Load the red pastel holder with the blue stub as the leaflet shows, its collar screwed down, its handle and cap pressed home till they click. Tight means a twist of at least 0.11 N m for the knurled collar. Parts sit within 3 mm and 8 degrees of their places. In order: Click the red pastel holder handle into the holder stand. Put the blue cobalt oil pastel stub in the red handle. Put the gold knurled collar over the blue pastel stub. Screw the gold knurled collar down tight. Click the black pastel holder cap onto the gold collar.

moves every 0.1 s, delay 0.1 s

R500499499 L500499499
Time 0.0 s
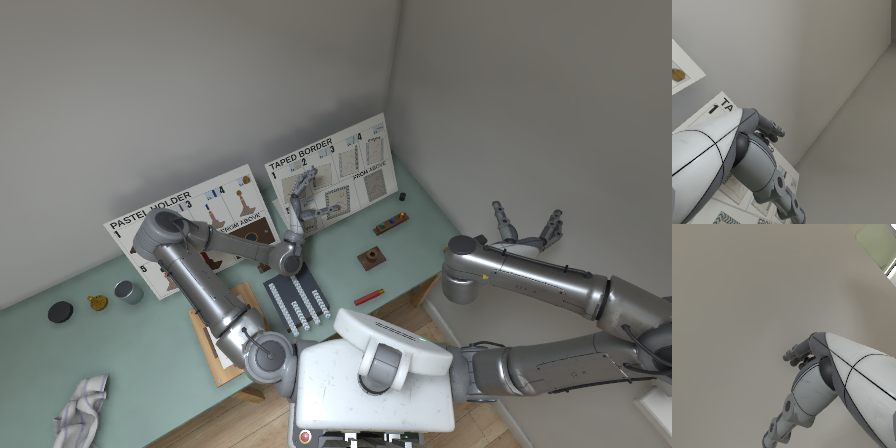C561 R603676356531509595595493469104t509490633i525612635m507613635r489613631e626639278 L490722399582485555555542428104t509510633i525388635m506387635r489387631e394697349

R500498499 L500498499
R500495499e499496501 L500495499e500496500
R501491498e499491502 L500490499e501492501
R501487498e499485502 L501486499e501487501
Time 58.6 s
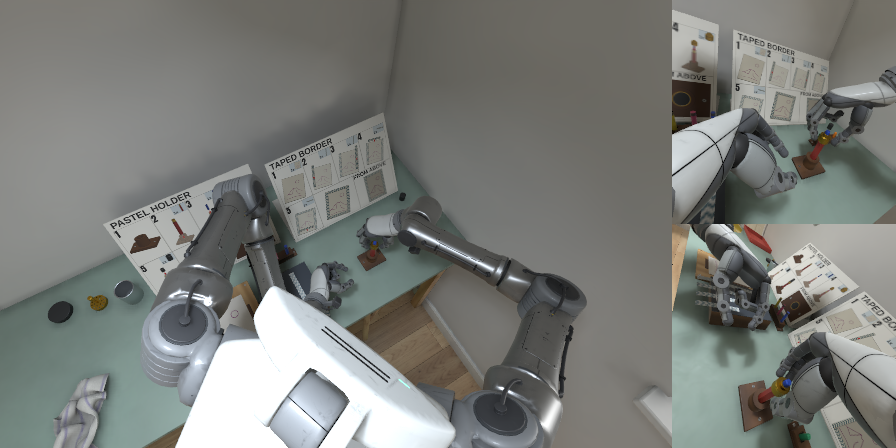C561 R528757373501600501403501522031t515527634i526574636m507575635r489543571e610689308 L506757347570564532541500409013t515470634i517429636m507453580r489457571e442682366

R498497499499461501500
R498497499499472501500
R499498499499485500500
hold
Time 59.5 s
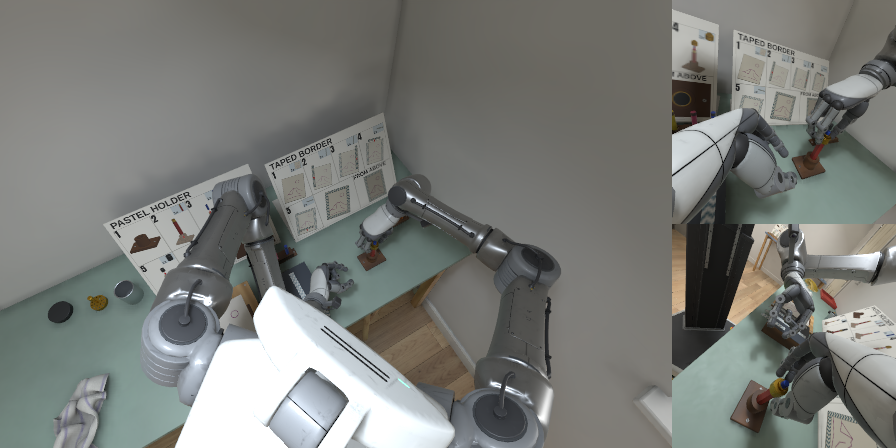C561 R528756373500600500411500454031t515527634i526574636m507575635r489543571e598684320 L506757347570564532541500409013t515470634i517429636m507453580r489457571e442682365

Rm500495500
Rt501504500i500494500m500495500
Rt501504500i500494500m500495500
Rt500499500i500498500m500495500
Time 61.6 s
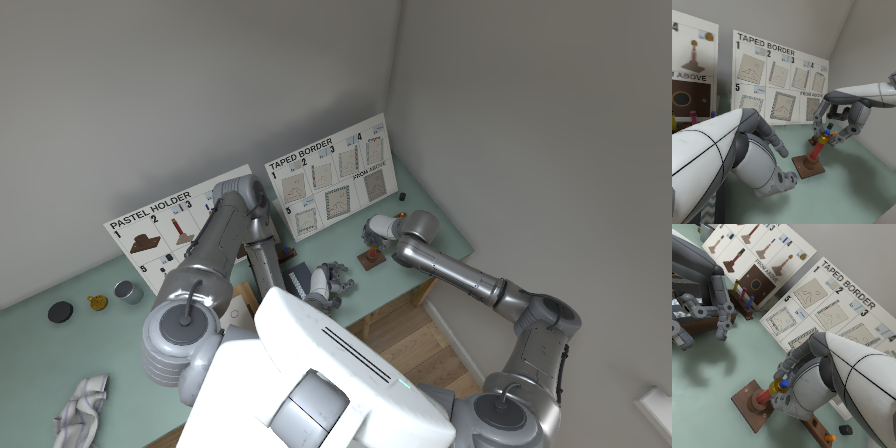C561 R528756373500600499429501571015t516533634i527566636m506562635r489545561e611700298 L506756347570564532541500409013t515470634i517429636m507453580r489457571e442682366

R498500498501556499500t501521493
R498500499501556499500t501521493
R498500499501556499500t501521493
R497499499501556499500t501521493m500495498
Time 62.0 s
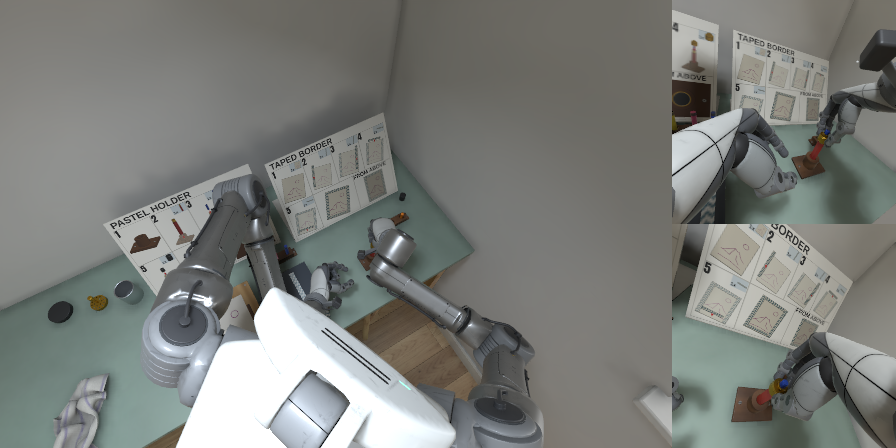C561 R529756373499600499491501600015t516533634i527565636m507562634r489547560e594721287 L506756347570564532541500409013t515470634i517429636m507453580r489457571e442682366

R497499499500554498500t501522492e434518508
R497499500500549498500t501522492
R497499500500539498500t501522493
R498499500500528499500t501522493
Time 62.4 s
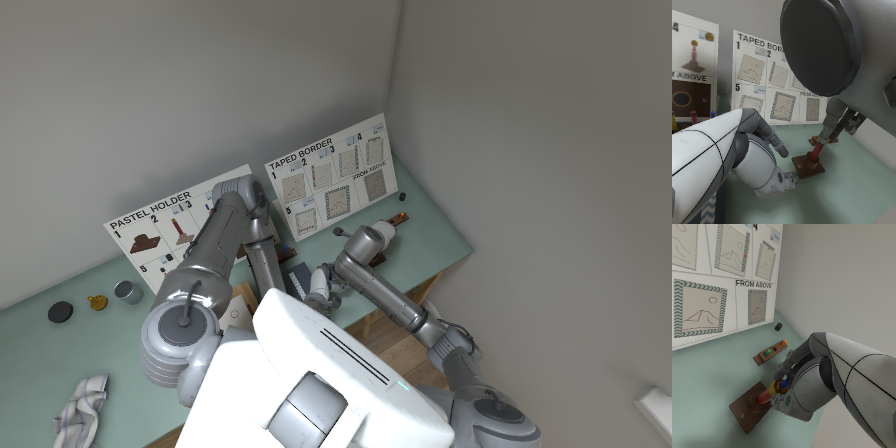C561 R529756372499600500566501575015t516532634i527565636m507562634r489547560e569730288 L506756347570564532541500409013t515470634i517429636m507453580r489457571e442682366

R498499500500515499500t501522493
Rt501522493
Rt501522493
Rt501522493m500495498
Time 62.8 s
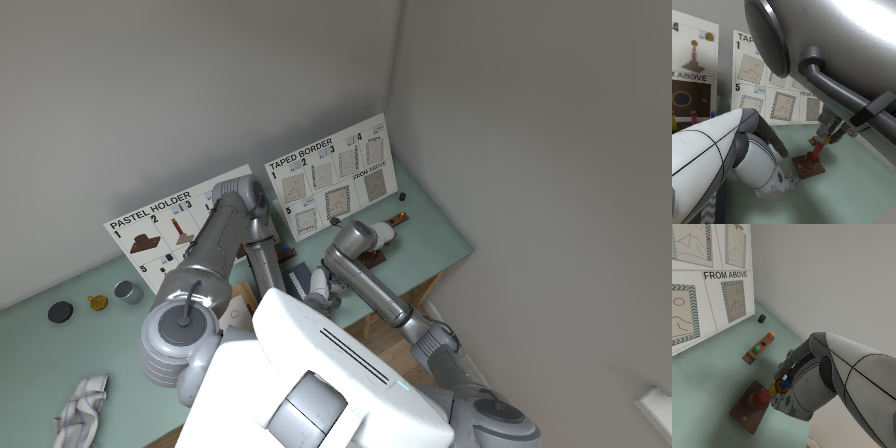C561 R529756372500600500579500561015t516532634i527565636m507563634r489547560e560730289 L506756347570564532541500409013t515470634i517429636m507453580r489457571e442682366

R498499501t500517495i498490497m500496499
Rt500506499i499497499m500499500
Rt500499500i500501500m500501500
hold
Ri500501500
Rt500500499m500501500
R499499500501498501500t500498500i500503500m500503500
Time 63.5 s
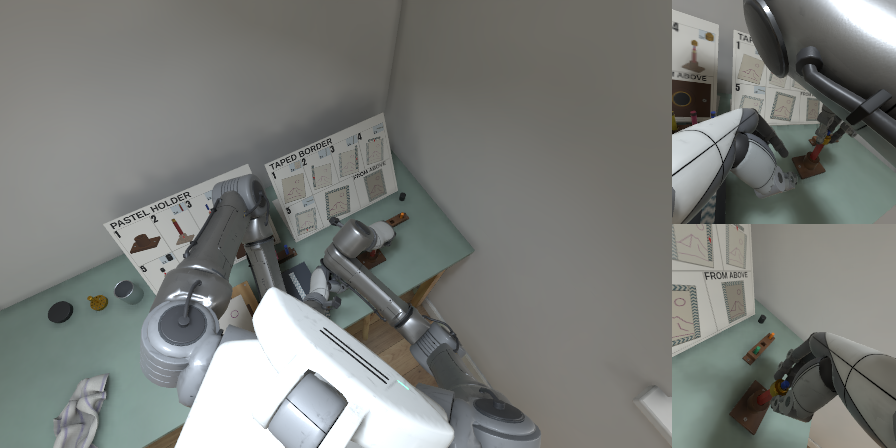C561 R528756372500600499579500561020t515530634i527567636m507564635r489547560e559730290 L506757347570564532541500409013t515470634i517429636m507453580r489457571e442682366

R499499500501490501500t499494500i500508500m500510500r500499503
R500499500500481500500m500511500r500499506e525498498
R501499499500467500500t500497500i499504500r500499506
R501499499500456500500t500501500m500502500r500499506e555491493
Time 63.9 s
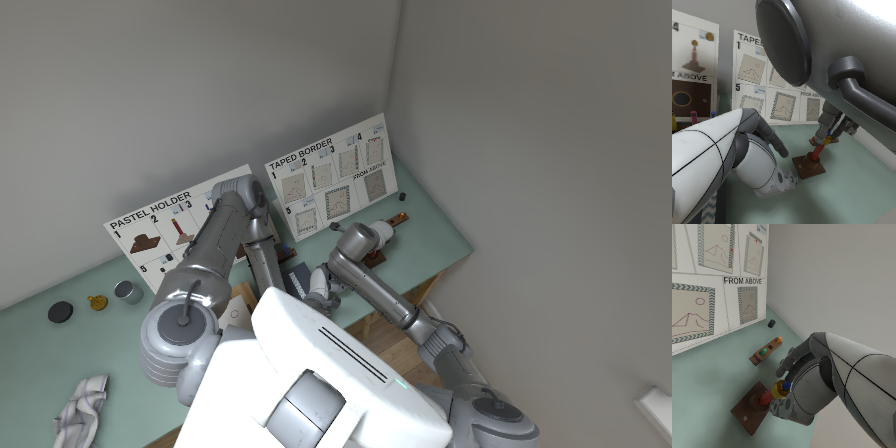C561 R528756373500600500566500575033t514525634i527574636m507575635r489546564e564730289 L506757347570564532541500409013t515470634i517429636m507453580r489457571e442682366

R501499499500448501500t500503500m500499500r500498505
R501499499500444501500m500498500r500498504e567476497
R500499499500442502500
R500498499500442502500
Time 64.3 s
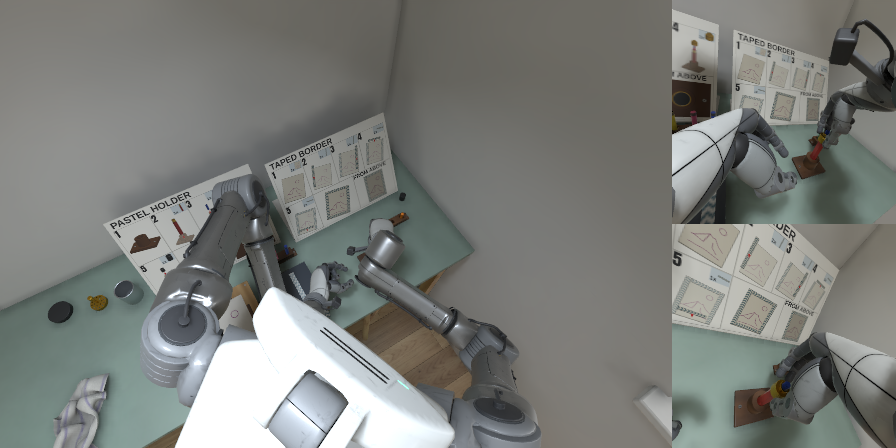C561 R528757373502600500498500600031t515527634i526574636m507575635r489543570e587724287 L506756347570564532541500409013t515470634i517429636m507453580r489457571e442682366

R500498499500442502500r500500501
R500498499500443502500
R501497499500444502500
R501497500499445502500
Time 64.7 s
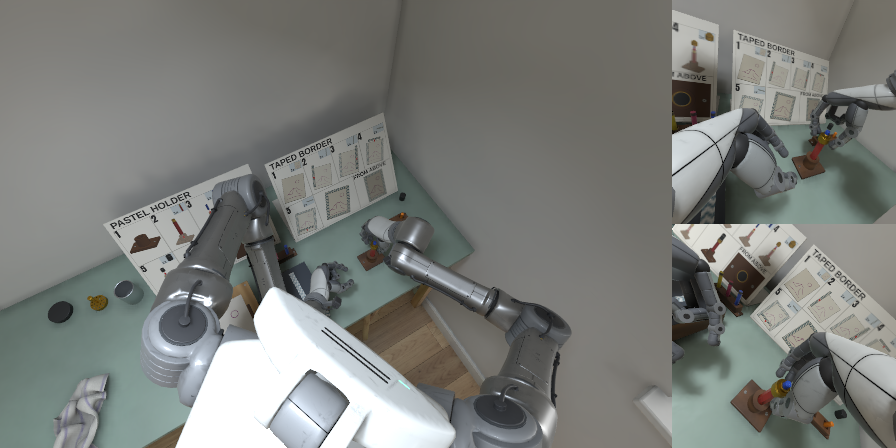C561 R528757373502600500426501567031t515527634i526574636m507574635r489543571e608706295 L506756347570564532541500409013t515470634i517429636m507453580r489457571e442682366

R501498501499446502500
R500497501499446501500
R498496499499446501500
R497496498499448501500
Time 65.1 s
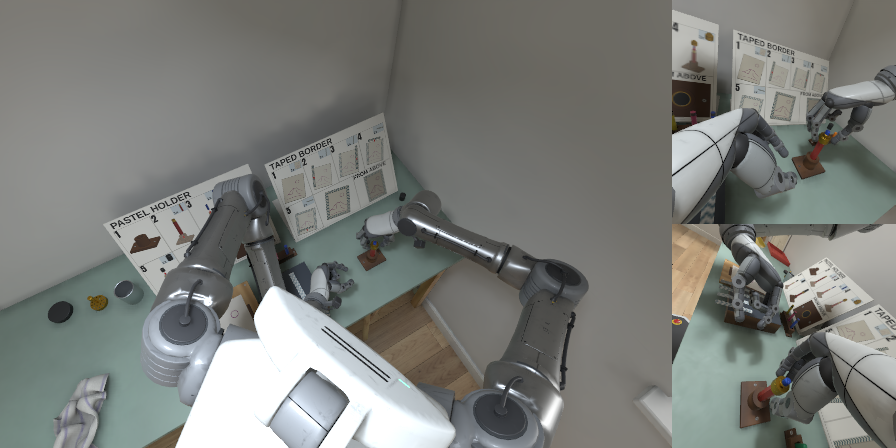C561 R528757373501600501400501496031t515527634i526574636m507574635r489543572e610684312 L506757347570564532541500409013t515470634i517429636m507453580r489457571e442682366

R497497498498457501500
R498497499498468500500
R499498499499482500500
hold
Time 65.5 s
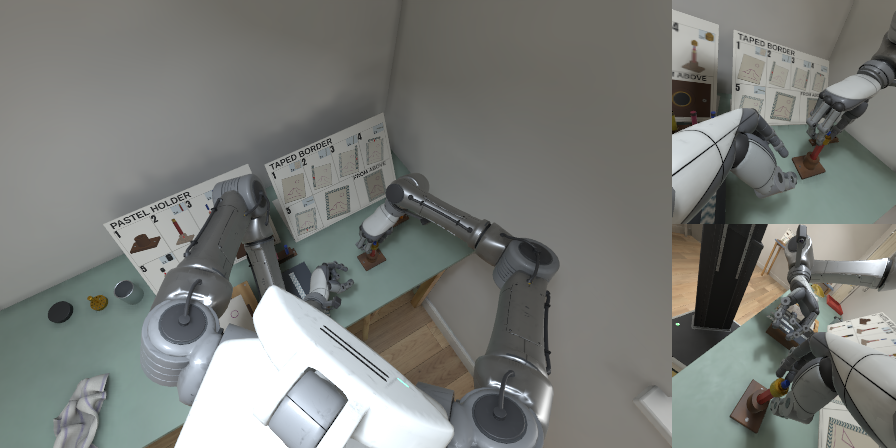C561 R528756373499600500417500444031t515527634i526574636m507574635r489543572e597681322 L506757347570564532541500409013t515470634i517429636m507453580r489457571e442682366

R500499498499498499500
hold
R500499499500500500500
hold
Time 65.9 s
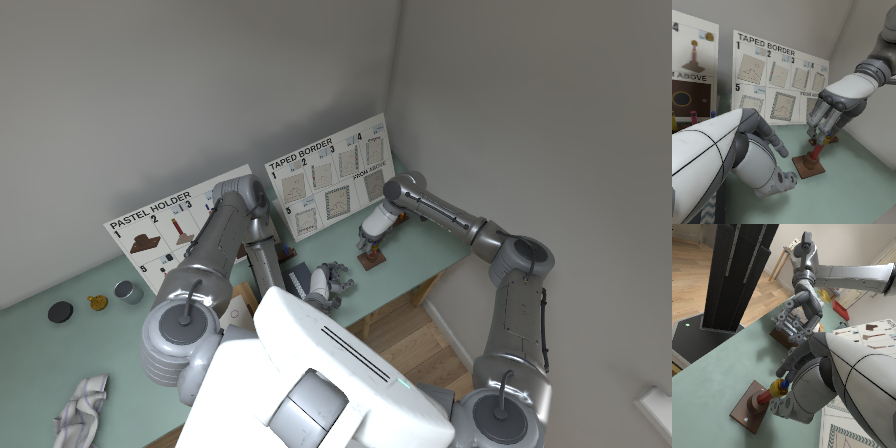C561 R528756373500600500419500442031t515527634i526574636m507574635r489543572e595681324 L506756347570564532541500409013t515470634i517429636m507453580r489457571e442682365

Rt500501500i500497500
Rt501504500i500494499m500496500
Rt501505500i500493499
Ri500494500m500495500
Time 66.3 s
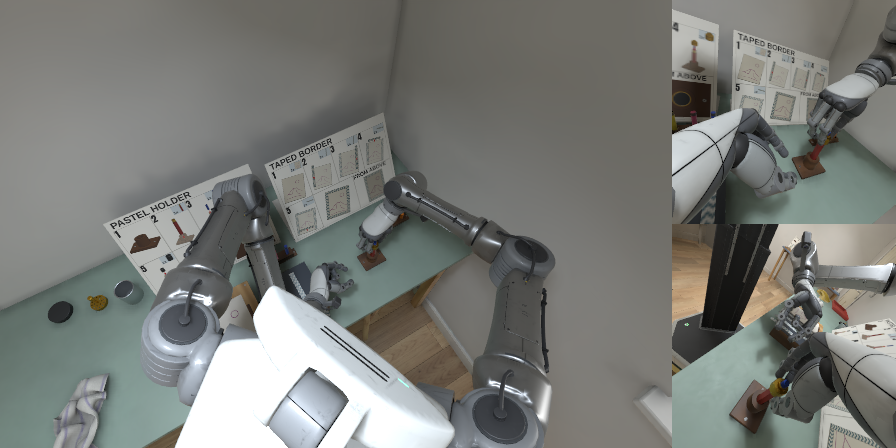C561 R528756373500600500419500442028t515528634i526571636m507574635r489543572e595681323 L506756347570564532541500409013t515470634i517429636m507453580r489457571e442682366

Rt501504500i500496500m500495500
Rt500499500i500501500m500495500
Rm500495500
Rm500495500
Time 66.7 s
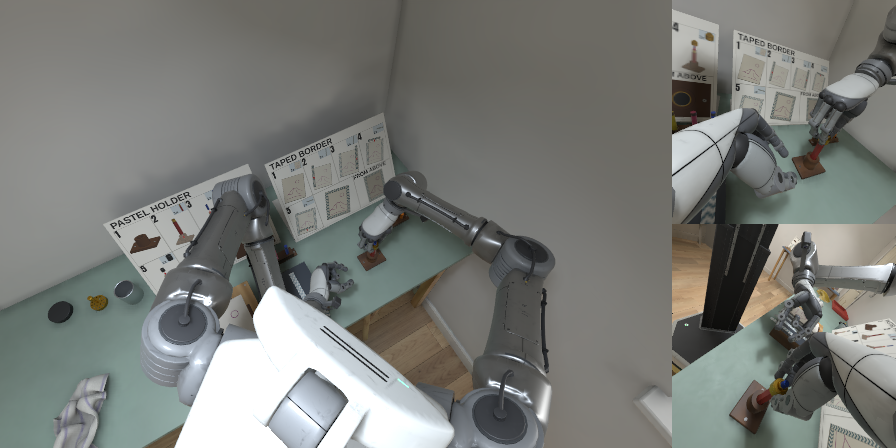C561 R528756373500600500419500442020t515531635i526568636m507567635r489543572e595681323 L506756347570564532541500409013t515470634i517429636m507453580r489457571e442682366

Rt500503500i500498500m500499500
Rt501509498i499495499m500498498r500500498
Rt501511498i499494499m500497498r500500497
R500500499500507500500t501512496i499494498m500495497r500500497
R500499499500517500500t501513497i499493498m500494498r500500497
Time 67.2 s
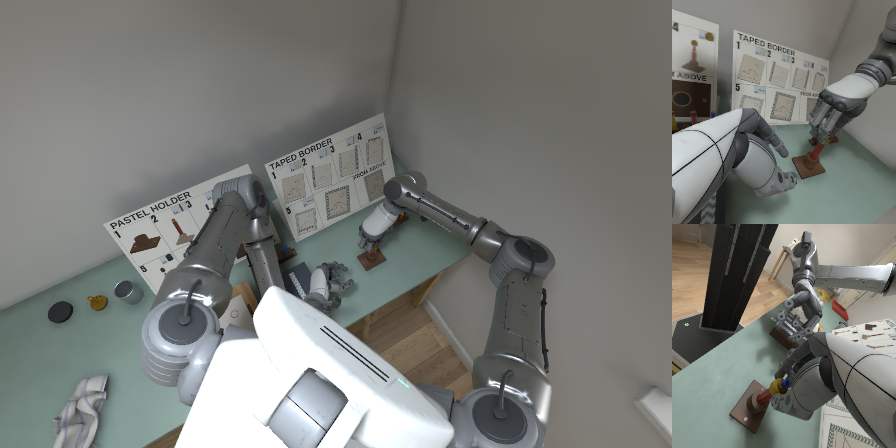C561 R528756373500600500418500443018t516533634i526568636m507565635r489543569e595681323 L506757347570564532541500409013t515470634i517429636m507453580r489457571e442682366

R500499498500531500500t501515495i499492497m500493497r500500497
R501499499500542500500t501517495i498492497r500500497
R501500499501551500500t501519494i498491497m499492497r500500497
R501500498501555500500t501520493i498490497r500501497e530520463
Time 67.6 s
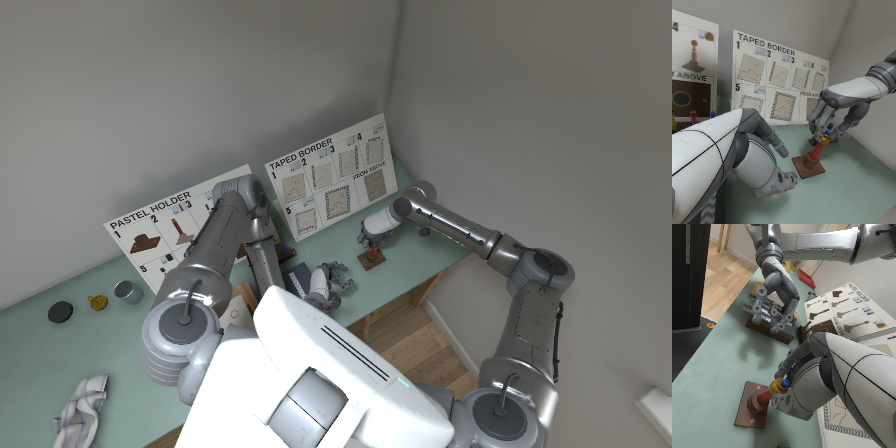C561 R528756373501600499401501486016t516533634i526567635m507564634r489543566e604682317 L506757347570564532541500409013t515470634i517429636m507453580r489457571e442682366

R500499498501556501500t501519494r500501497e518539457
R499499498501557501500t501519494r500501497
R498500498501557501500t501519494
R498500499502558500500t501519494r500501498
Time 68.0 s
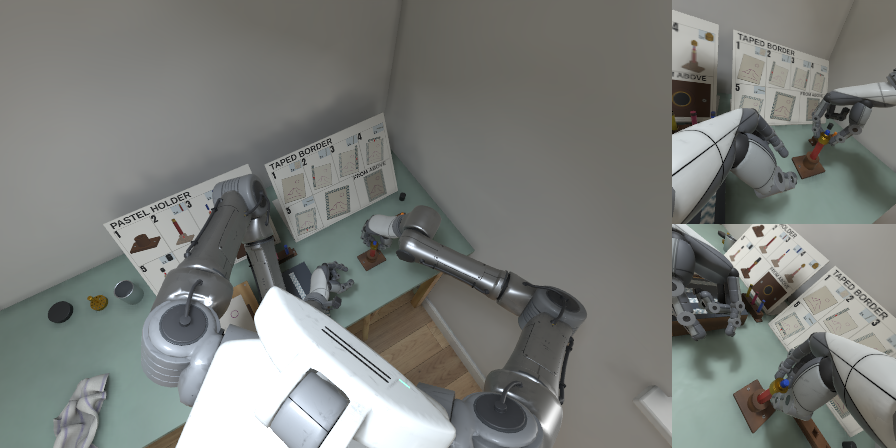C561 R528756373501600498415501553016t516534634i526567635m506564635r489545562e612695301 L506756347570564532541500409013t515470634i517429636m507453580r489457571e442682366

R498499499502558499500t501520494
R498499499501558499500t501520493r500502499
R498500500501557499500t501520493m500494497
R498500500501557499500t501520493
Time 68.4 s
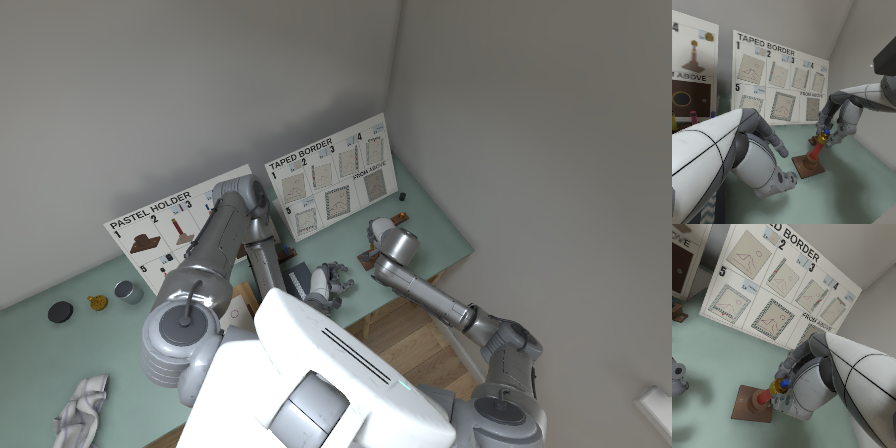C561 R528756373499600499490501600016t516533634i525567635m506563634r489546560e598718288 L506756347570564532541500409013t515470634i517429636m507453580r489457571e442682366

R498499499500556498500t501521493e437521508
R498499500500553498500t501521493m500495498
R498499500500543498500t501521493e450504514
R498499500500531498500t501522493i499492497
